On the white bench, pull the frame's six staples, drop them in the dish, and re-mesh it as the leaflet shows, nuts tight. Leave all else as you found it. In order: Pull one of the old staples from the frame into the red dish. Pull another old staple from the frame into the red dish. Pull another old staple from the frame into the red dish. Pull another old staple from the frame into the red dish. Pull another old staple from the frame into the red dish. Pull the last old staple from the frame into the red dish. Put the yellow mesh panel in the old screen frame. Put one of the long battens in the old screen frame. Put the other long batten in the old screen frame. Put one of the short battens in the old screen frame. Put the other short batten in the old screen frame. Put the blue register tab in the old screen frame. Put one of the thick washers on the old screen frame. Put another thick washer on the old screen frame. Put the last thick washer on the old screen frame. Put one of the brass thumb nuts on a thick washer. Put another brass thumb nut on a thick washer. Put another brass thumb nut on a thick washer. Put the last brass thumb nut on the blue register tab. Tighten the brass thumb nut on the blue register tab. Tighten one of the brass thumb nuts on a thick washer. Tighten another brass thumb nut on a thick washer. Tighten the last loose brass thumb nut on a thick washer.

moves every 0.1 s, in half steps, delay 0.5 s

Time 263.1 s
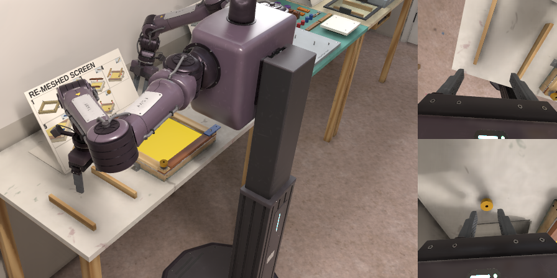C537 R447768677482595475580500440039e524667671 L430743513500600500537500593090e461658449

R506506503528500480500
R506504503521500484500
R506502503510500493500
hold
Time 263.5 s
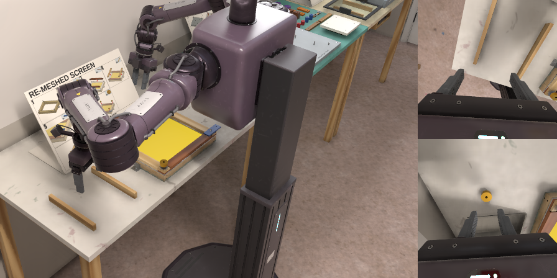C537 R447763676489598485580500440039e521662670 L430743513500600500537500593090e461658449

hold
hold
R503520500
R503544500500498500500
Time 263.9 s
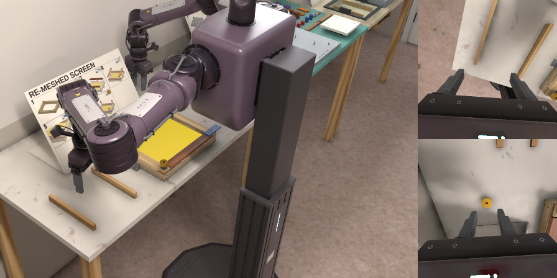C537 R447764677500600500580500440039e513661665 L430743513500600500537500593090e461658449

R503556500
R504554501
R504548501501500501500
R503538500
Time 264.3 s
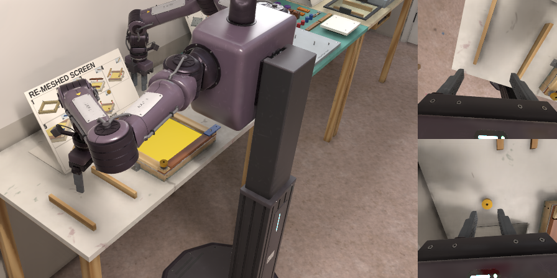C537 R447766677500600500580500440039e513663664 L430743513500600500537500593090e461658449

R503520500
hold
hold
R504498501500500500461
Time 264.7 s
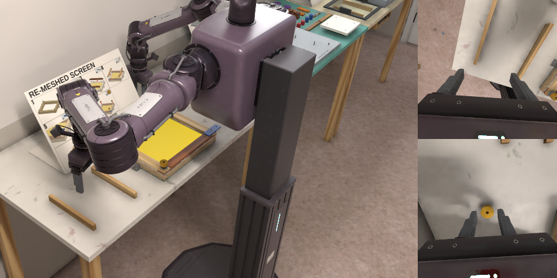C537 R447778677500600500580500441039e510671660 L430743513500600500537500593090e461658449

hold
R504500499
hold
hold
hold
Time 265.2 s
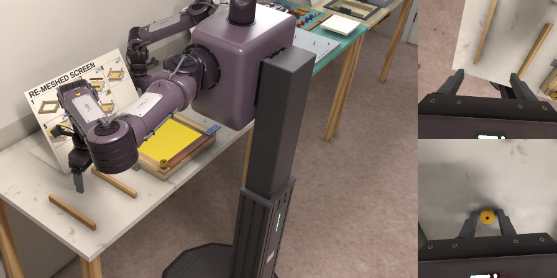C537 R447781677500600500580500441039e509673658 L430743513500600500537500593090e461658449

hold
hold
hold
hold
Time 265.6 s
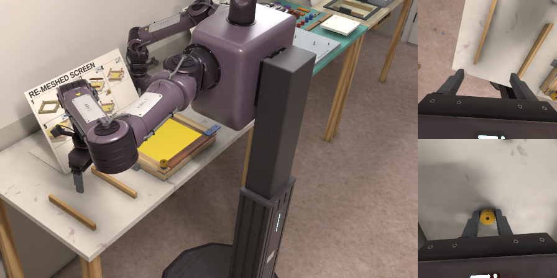C537 R447781677500600500580500441027e509673658 L430743513500600500537500593090e461658449

R506496500
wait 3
R503466500
R504432499
R516412496
R530414490500494500500e536438538
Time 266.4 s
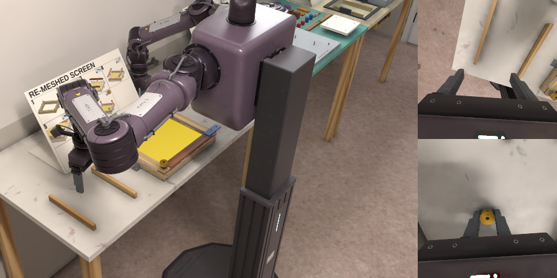C537 R448781677500600500580500441027e510673659 L430743513500600500537500593090e461658449

R545436485499470501500e543442539
R563464481499444499500
R573484477499432499500
R577494472499432499500
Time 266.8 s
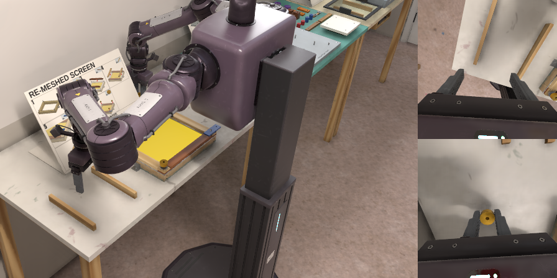C537 R448772677500600500580500441027e514664665 L430743513500600500537500593090e461658449

R580500469500432500500
R576498465500430500500
R574498458499430499500
R573500451499432499500e551500516
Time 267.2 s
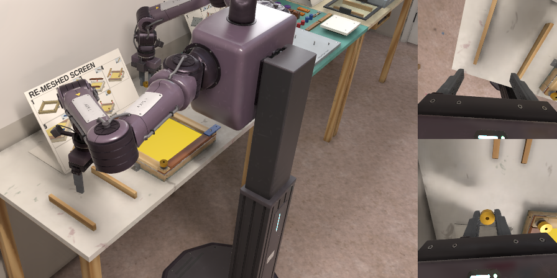C537 R459760674500600501594500467027e526653673 L430743513500600500537500593090e461658449

R574500444500432500500e553520515
R576500437500430500500e551512514
R576498431500430500500e544516509
R574500427499432499500
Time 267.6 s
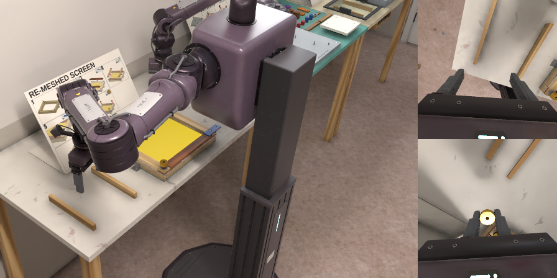C537 R476759666500600500598500520027e538649678 L430743513500600500537500593090e461658449

R570500428499432499500
R564500431500432500500
R564502429500432500500
R566504427499432499500e503524500 Le494500500
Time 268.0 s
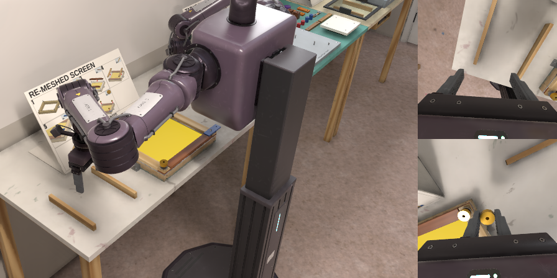C537 R492759653500600501574500568027e550652681 L430743513500600500537500593090e461658449

R566510430499430499500e501540501
R560514436499432501500e497540497
R553516446499440501500e491536494
R542516457500452500500e493540496
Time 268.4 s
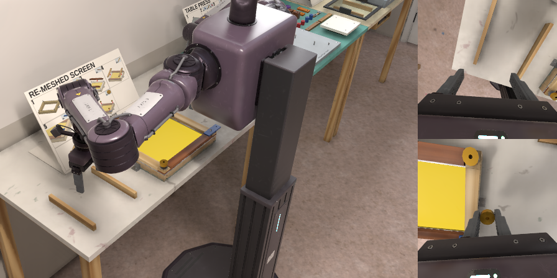C537 R507760637500600500529500596027e553653681 L430743513500600500537500593090e461658449

R524510476500474500500e499530496
R508502491500492500500e503514500
Re500502500
hold
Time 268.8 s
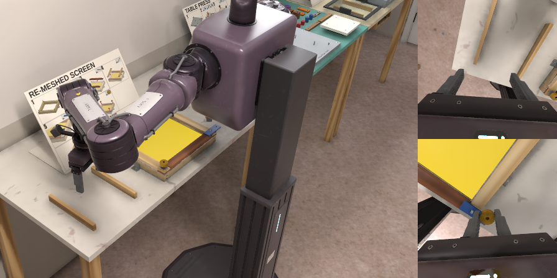C537 R520762622500600500477500597027e552662681 L430743513500600500537500593090e461658449

hold
hold
hold
R501500501
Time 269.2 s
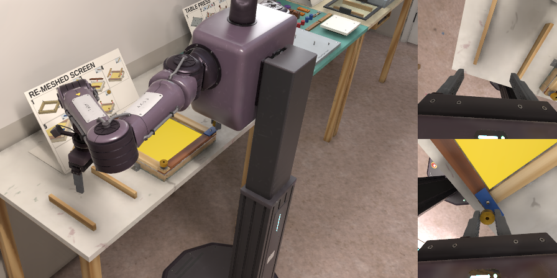C537 R524764617500600500460500592027e552666680 L430743513500600500537500593090e461658449

R501502501
hold
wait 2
R484504493
R470508488
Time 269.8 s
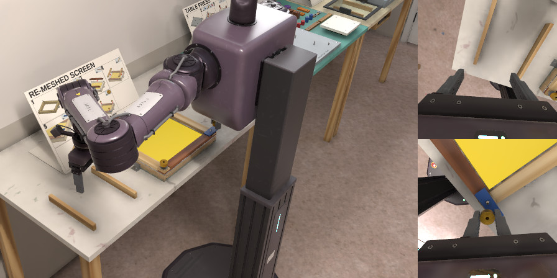C537 R524764618500600500460500592027e552666680 L430743513500600500537500593090e461658449

R479508490
R494506497
R501506501
R504506501
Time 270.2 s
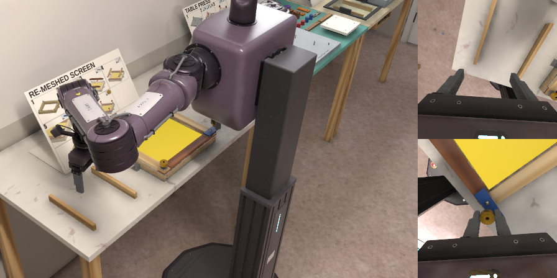C537 R522765617500600500460500592027e549667680 L430743513500600500537500593090e461658449

R504506501
R503506500500506500500
R501502499500544500500
R501502499500584500500
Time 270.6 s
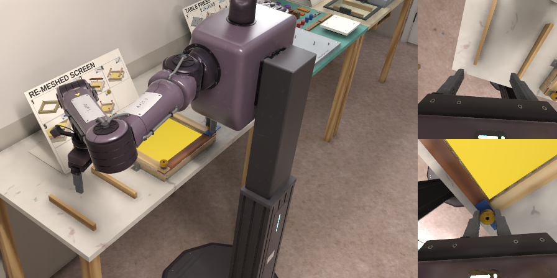C537 R519766616500600500460500592027e546668679 L430743513500600500537500593090e461658449

R501502499500600500500
R501502499500604500500e508512500
R501502499500604500500
R501502499500604500500
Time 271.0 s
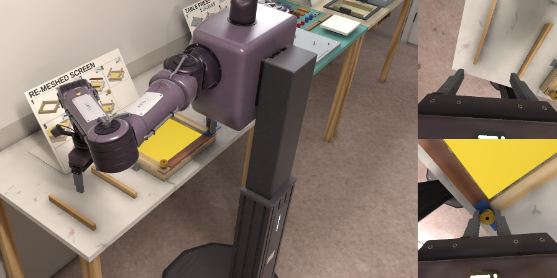C537 R519767616500600500474500597027e546669679 L430743513500600500537500593090e461658449

R501502499500604500500e508510500
R501502499500604500500
R500502497500604500500
R500502497500604500500
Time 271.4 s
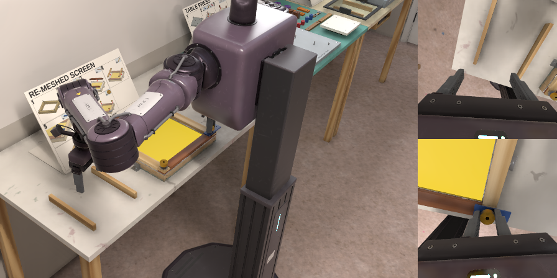C537 R519767616500600500549500587027e549672679 L430743513500600500537500593090e461658449

R500500497500606500500e506510500
R500500497500606500500
R500500497500604500500
R500500497499604501500
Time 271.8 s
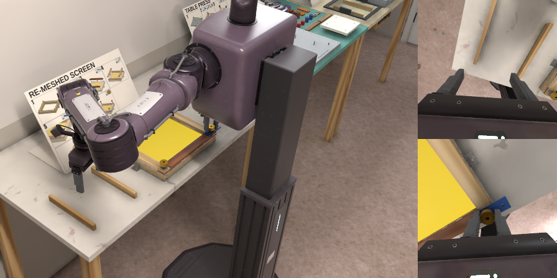C537 R520767616500600500596500527027e551675679 L430743513500600500537500593090e461658449

R499500499500604503500e506506497
R499500499500604500500e492496500
R499500499500604500500e490494502
R499500499500604500500
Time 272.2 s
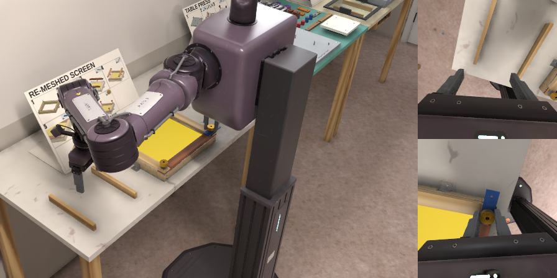C537 R520767616501600500586500449027e553677678 L430743513500600500537500593090e461658449

R499500499500604500500e504508499
R499500499501598501500
R499496499500560503500
R499492499500520503500
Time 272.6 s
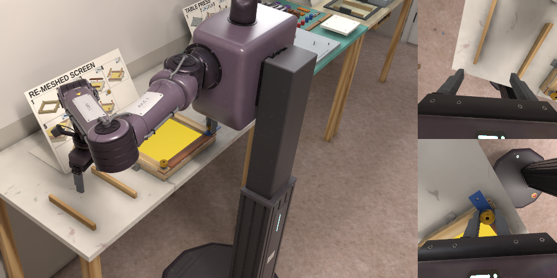C537 R520767616501600500525500403027e553678678 L430743513500600500537500593090e461658449

hold
R499490499
hold
hold
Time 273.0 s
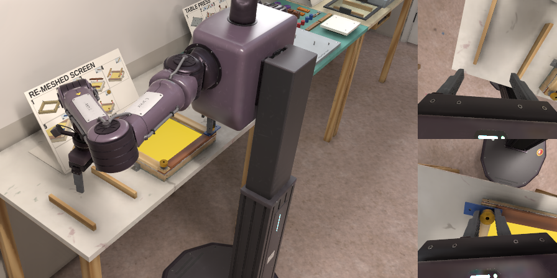C537 R520768616501600500461500408027e555679678 L430743513500600500537500593090e461658449

R499492499500502500510 L520506522500472500460
R499492499500502500508 L539512549500442500460
L549514567500428500460
L556516574500422500500
L560518576500420500500
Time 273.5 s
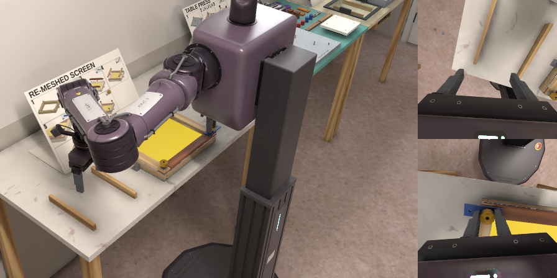C537 R520767616500600500460500408027e555679678 L430743513500600500537500593090e461658449

L560518573500420500460
R503504500 L560518570500418500473
R503508500 L563518567500416500500
R503506500500472500500 L563516561503414500500e439518605
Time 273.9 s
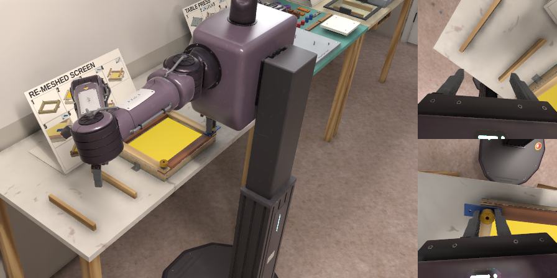C537 R519767616500600500459500409035e554679678 L440746527500600500486500599079e447657457

R503502500500428500500e493490504 L563516556503412500500e452520607
R503498500500402500500 L564516552500412500500e459516616
R501498499500396500500 L568518547501412499500e469504623
R503502500500396500500 L568520544501412499500e483514623
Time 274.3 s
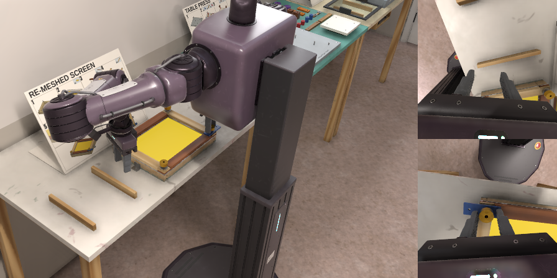C537 R519767616500600500459500409035e554679678 L453751543500600499431500572045e429660478

R503500500499396501500 L571518547500414500500e492516632
R503498500500396500500 L560524539500432500500e504520607
R501498499501398501500 L538534521500460500500e508530555
R501500496500398500500 L517540505501482499500e509530517
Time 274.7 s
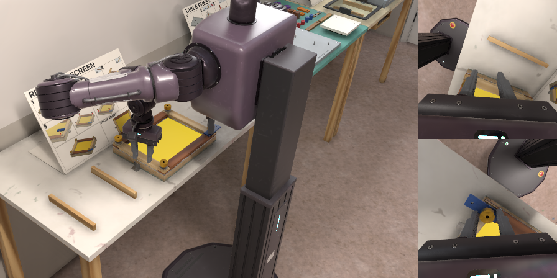C537 R519768616501600500524500403035e552677678 L467755554500600500401500514038e420663504

R499498496500396500500 L504540499501494499500
R500498497500396500500 L500530497
R501498499500396500500e489482503
R501500499500396500500
